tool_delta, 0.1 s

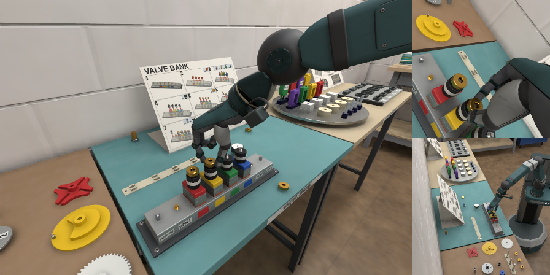R 5 240 345, 0 100 0, -87 0 49, 8, tips 13 31 125, 16 64 126, 6 45 70. Base. Camera 360, -1 47 88, 100 2 0

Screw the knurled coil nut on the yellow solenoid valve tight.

R500500500500500500504t502496500i499503500m500500499 B500500500
